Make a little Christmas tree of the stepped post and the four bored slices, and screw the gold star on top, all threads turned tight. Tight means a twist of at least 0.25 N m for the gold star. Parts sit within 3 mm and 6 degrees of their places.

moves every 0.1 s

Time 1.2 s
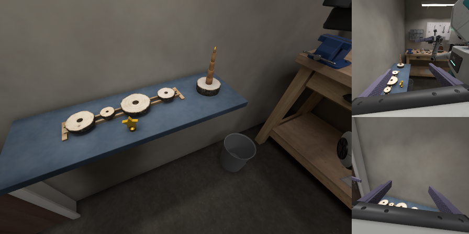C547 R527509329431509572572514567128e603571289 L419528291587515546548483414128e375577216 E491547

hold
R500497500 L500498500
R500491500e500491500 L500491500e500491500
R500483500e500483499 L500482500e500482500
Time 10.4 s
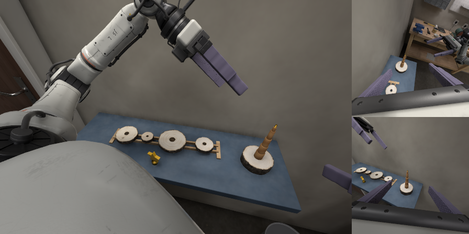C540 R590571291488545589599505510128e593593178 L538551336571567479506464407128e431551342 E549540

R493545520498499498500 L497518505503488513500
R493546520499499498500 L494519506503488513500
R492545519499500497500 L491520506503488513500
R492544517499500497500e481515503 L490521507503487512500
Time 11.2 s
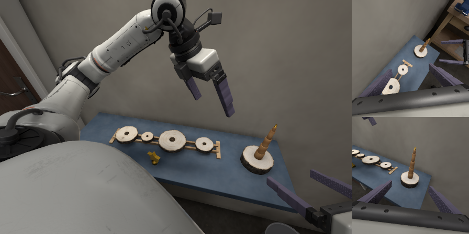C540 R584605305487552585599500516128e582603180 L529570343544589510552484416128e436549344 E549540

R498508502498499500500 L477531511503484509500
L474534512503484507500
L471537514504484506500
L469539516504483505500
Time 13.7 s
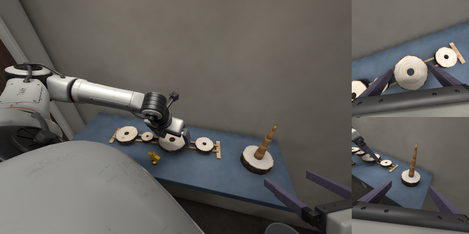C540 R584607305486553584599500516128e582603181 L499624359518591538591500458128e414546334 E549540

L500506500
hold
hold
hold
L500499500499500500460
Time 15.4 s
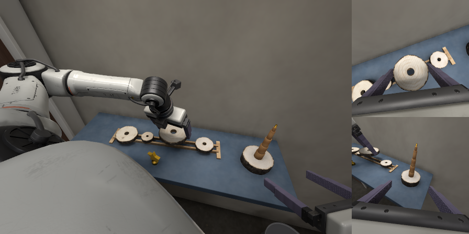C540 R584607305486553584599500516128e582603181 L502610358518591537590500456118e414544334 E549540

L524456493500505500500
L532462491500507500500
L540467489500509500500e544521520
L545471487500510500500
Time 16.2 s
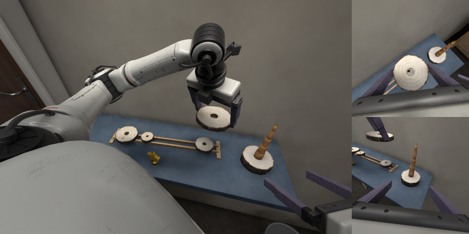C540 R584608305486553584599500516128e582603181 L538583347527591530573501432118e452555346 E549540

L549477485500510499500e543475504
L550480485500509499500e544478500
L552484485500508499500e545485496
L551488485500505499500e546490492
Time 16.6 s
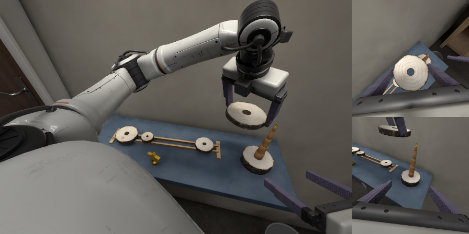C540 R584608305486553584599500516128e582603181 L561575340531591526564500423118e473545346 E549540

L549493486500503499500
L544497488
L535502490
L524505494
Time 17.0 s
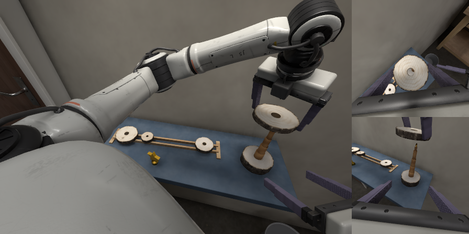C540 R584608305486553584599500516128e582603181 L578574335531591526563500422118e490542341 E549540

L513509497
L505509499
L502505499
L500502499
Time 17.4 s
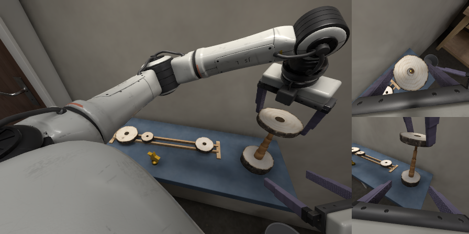C540 R584607305486553584599500516128e582603181 L580577334532591526563500422118e493543340 E549540

L500501500
hold
hold
hold
hold
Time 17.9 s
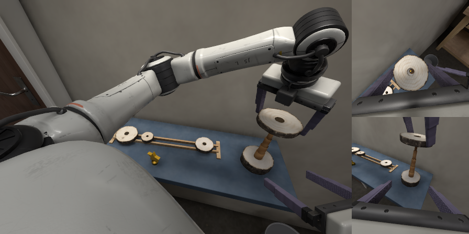C540 R584608305486553584599500516128e582603181 L580577334532591526563500422118e493543340 E549540

L501505501
L501511502
L501522502
L500532501
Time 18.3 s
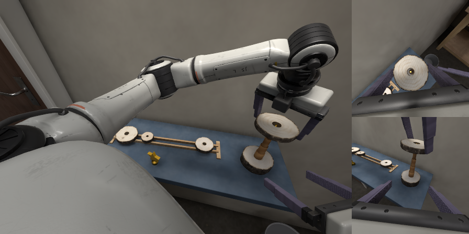C540 R584608305486553584599500516128e582603181 L581585335532591526563500422118e492546340 E549540

L500539500
L500540500
L500534500
L500526500
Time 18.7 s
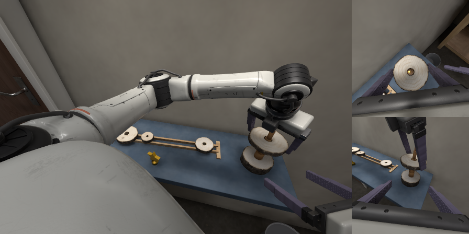C540 R584608305486553584599500516128e582603181 L581601335532591526563500422118e489554340 E549540

L500518500
L500510500
L500504500
hold
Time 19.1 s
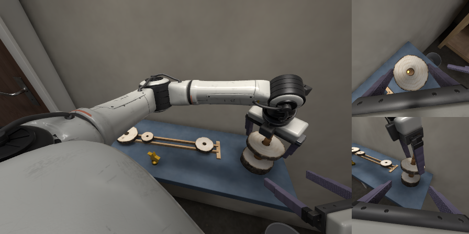C540 R584608305486553584599500516128e582603181 L581605335532591526563500422118e489557340 E549540

hold
hold
L500505500
L500512500
L499516500
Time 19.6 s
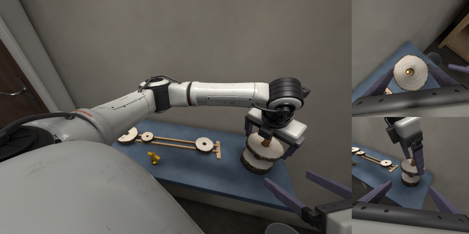C540 R584608305486553584599500516128e582603181 L581607335532591526563500422118e488558339 E549540

L499515500
L500511500
L500507500
L500504500
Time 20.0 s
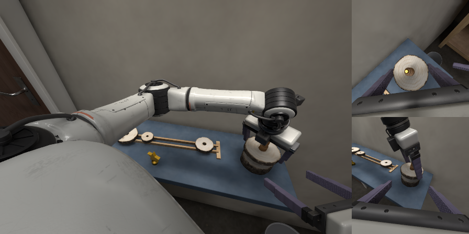C540 R584608305486553584599500516128e582603181 L581612335532591526563500422118e488560339 E549540

hold
hold
L500502500500500500510
hold
hold
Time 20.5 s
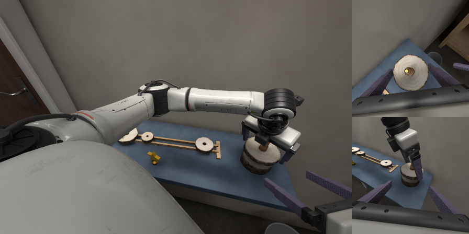C540 R584608305486553584599500516128e582603181 L581613335532591526563500422128e488561339 E549540

hold
hold
L500498499
L498493498
L495484496
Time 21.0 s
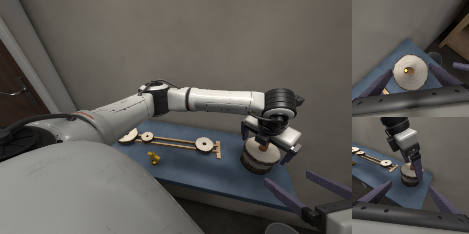C540 R584608305486553584599500516128e582603181 L580612334532591526563500422128e487560339 E549540

L490476494
L487470491
L483471494500498501500
L478479498500496501500
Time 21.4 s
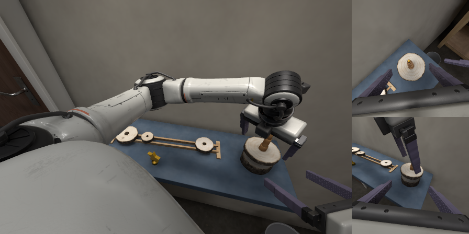C540 R584607305486553584599500516128e582603181 L575600332532591526564500423128e485556341 E549540

L472488503500495500500
L465495508500493500500
L457500512500490501500
L451503514500488501500
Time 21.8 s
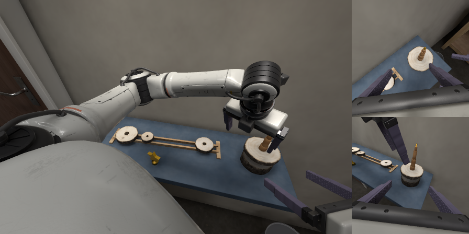C540 R584608305486553584599500517128e582603181 L560597335529591530572500430128e474555345 E549540

L447504516499487500500
L445504517499487500500
L445504516500487501500
L446504516500487501500
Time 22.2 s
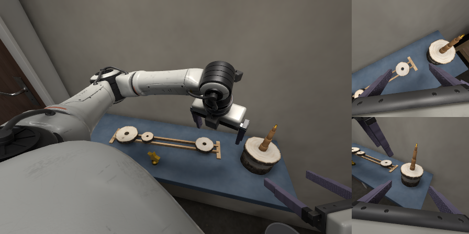C540 R584607305486553584599500517128e582603181 L536598342523591535584499446128e453554346 E549540

L446504516500487501500
L446504516500487501500
L446504516500487501500
L446504516500488501500
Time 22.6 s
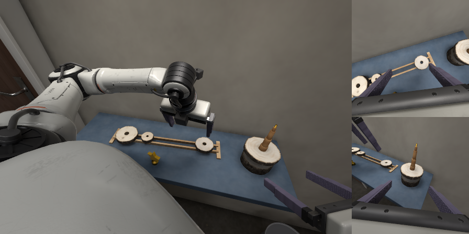C540 R584608305486553584599500517128e582603181 L512600350515591539593500464128e429549342 E549540

L446503516500488501500
L446503516500487500500
L445503515500487500500
L445504515500487501500
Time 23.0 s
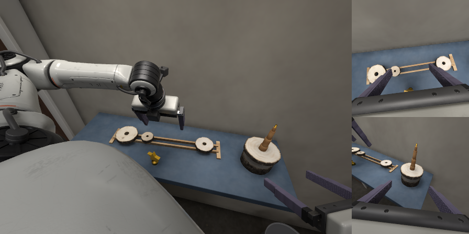C540 R584608305486553584599500517128e582603181 L488601357508591541598500482128e407537329 E549540

L445504516500487501500e466475463
L445503516500487500500e471478461
L447504515500487500500e477481464
L449506514500488501500e483484469
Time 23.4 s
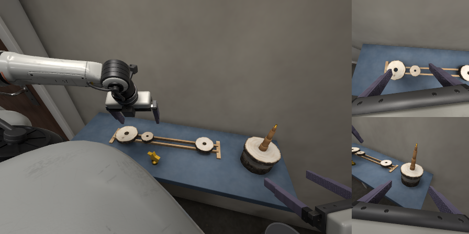C540 R584607305486553584599500517128e582603181 L464603364500591542600500502128e394527313 E549540

L456509512500490501500
L466513509500492500500
L478515506500495500500
L489515503500497501500
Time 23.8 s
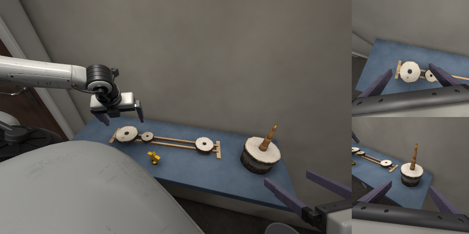C540 R584607305486553584599500516128e582603181 L449608368495591541599500514128e391523305 E549540

L496512502
L499506500
hold
hold
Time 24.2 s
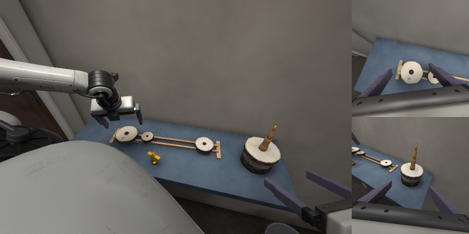C540 R584607305486553584599500516128e582603181 L448611368493591541599501515128e391523306 E549540

hold
L500507500500500500479
L500514500
L500519500
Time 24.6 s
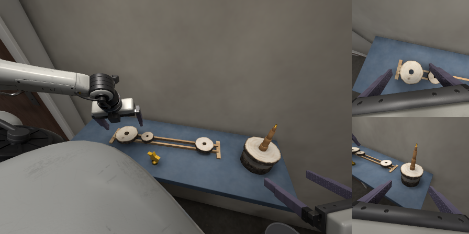C540 R584607305486553584599500516128e582603181 L448614368493591541599501515123e392523307 E549540

L500521500
L500519500
L499516500500499499500
L500512500
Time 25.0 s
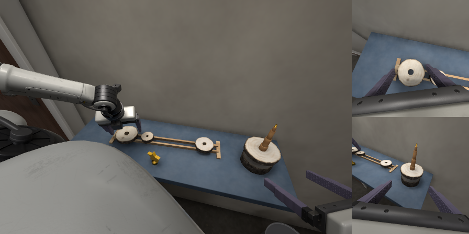C540 R584607305486553584599500516128e582603181 L447623368493591541599500516107e393525311 E549540

L500509500500500500500
hold
hold
L500500500
hold
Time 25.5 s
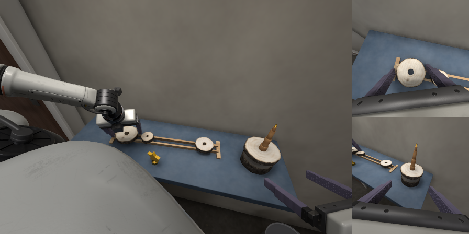C540 R584607305486553584599500516128e582603181 L447625368493591541599500516107e394526312 E549540

L500500500500500500460
L500500500500500500460
L500500500500500500460
hold
L500500500500500500490
L500500500500500500490
L500500500500500500490
L500499500
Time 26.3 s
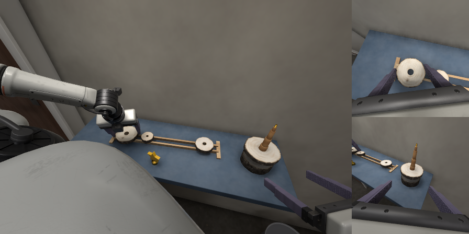C540 R584607305486553584599500516128e582603181 L447625368493591541599500516096e394526312 E549540

L500497500
L501488500
L502479499500501500500
L507473498500502500500
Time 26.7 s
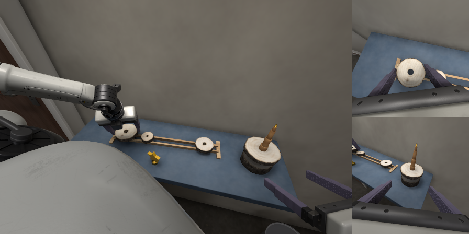C540 R584607305486553584599500516128e582603181 L448620368494591541599500515096e393524310 E549540

L513472497500503500500
L523475495500506500500
L532479493500509500500e503509509
L542482491500512500500e509515519
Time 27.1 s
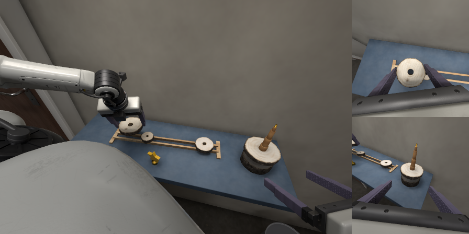C540 R584607305486553584599500516128e582603181 L457609366497591541600500506096e393525310 E549540

L549482490500513500500
L552482488500514500500
L553482488500515500500
L553481488500515499500
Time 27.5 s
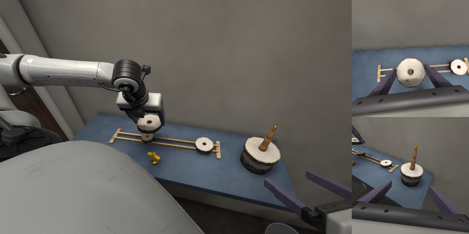C540 R584608305486553584599500516128e582603181 L480601361506591541599501485096e401533323 E549540

L552481488500514499500
L552481487500514500500
L553481488500514500500
L553482488500514500500
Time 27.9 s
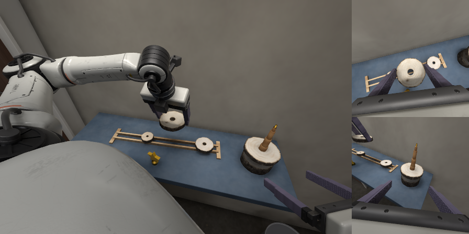C540 R584608305486553584599500516128e582603181 L503593355515591539593500464096e419543338 E549540

L552482487500514499500
L552481487500515499500e549506518
L552481487500515499500
L552481487501514499500
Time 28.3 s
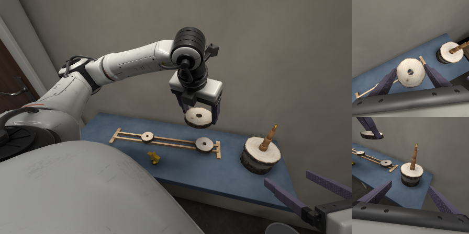C540 R584607305486553584599500516128e582603181 L526584349523591534583500444096e442547346 E549540

L552481487501514500500
L552482487500514500500
L553484487500512499500
L553487487500510499500
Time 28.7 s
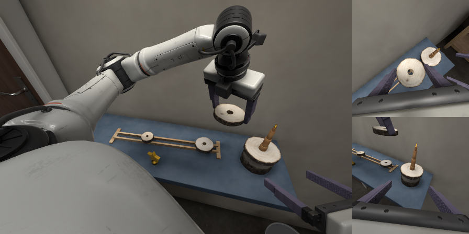C540 R584607305486553584599500516128e582603181 L549577343529591529570500428096e465546347 E549540

L553489487500508499500
L552493488501505499500
L549496489501503499500
L540500490
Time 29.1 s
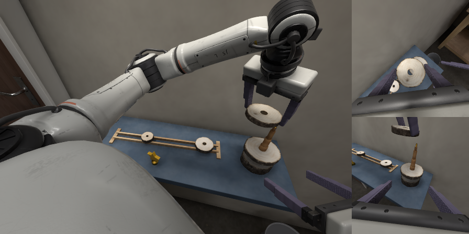C540 R584607305486553584599500516128e582603181 L572573337531591526563501422096e486543343 E549540

L530504493
L518507497
L509509498
L503508499
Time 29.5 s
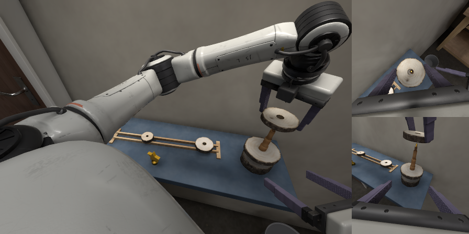C540 R584607305486553584599500516128e582603181 L581576335532591527563501422096e493543339 E549540

L501504500
hold
hold
hold
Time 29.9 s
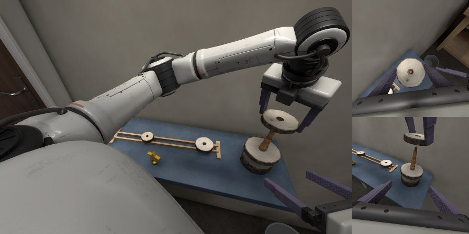C540 R584607305486553584599500516128e582603181 L581577335532591527563500422096e493544339 E549540

L500509500
L500520500
L500529500
L500532500
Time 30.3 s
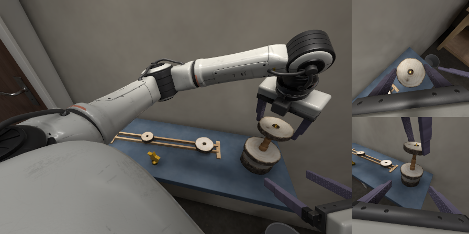C540 R584607305486553584599500516128e582603181 L581587335532591527563500422096e492548340 E549540

L499528500
L500521500
L500514500
L500509500
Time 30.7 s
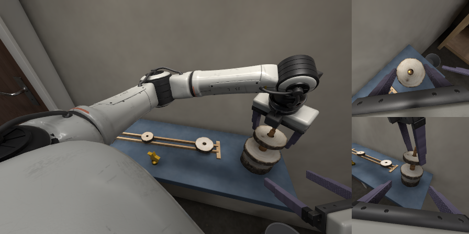C540 R584607305486553584599500516128e582603181 L581595335532591527563500422096e490553340 E549540

hold
hold
hold
L500506500
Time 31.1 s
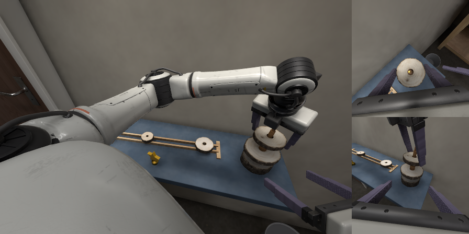C540 R584607305486553584599500516128e582603181 L581596335532591527563500422096e490553340 E549540

L500512500
L500515500
L500514500
L499512500
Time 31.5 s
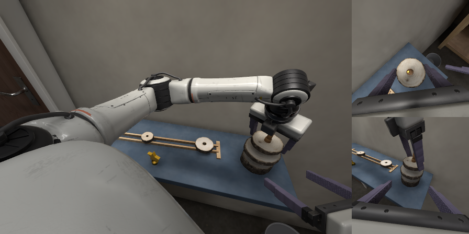C540 R584607305486553584599500516128e582603181 L581602335532591527563500422096e489556340 E549540

L499509500
L500504500
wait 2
L500502500500500500514
hold
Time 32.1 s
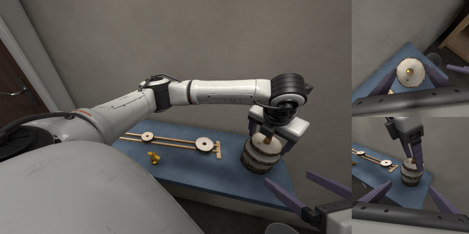C540 R584607305486553584599500516128e582603181 L581603335533591527563500422096e489557340 E549540

hold
hold
L500499500
hold
L498494498
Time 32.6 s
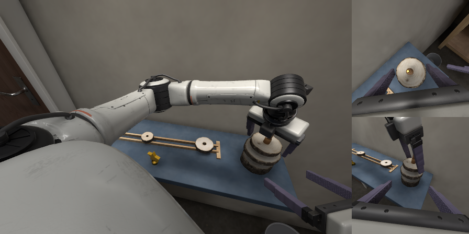C540 R584607305486553584599500516128e582603181 L581604335532591527563500422110e489557340 E549540

L495486496
L490481496
L486482497
L478486499500499500500
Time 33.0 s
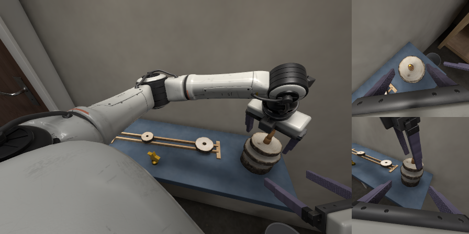C540 R584607305486553584599500516128e582603181 L577597333533591527563500422110e487555341 E549540

L469490502500498500500
L460494506500498500500
L452497510500497500500
L448502513500496500500
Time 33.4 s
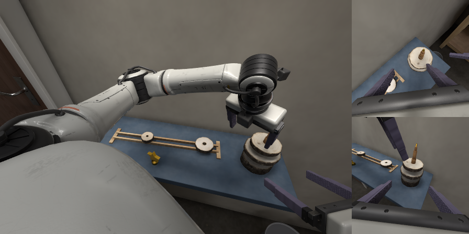C540 R584607305486553584599500517128e582603181 L560594336533590528566500425110e472554345 E549540

L448508517500495500500
L452516520500495500500
L458522523500495500500
L467525522500496500500
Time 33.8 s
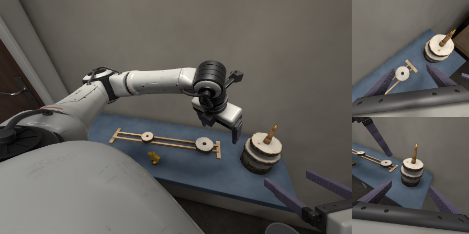C540 R584607305486553584599500517128e582603181 L539600345531590531571499430110e448555346 E549540

L477527520501497500500
L488524515501498500500
L497519511
L501512506500499501500e501501500
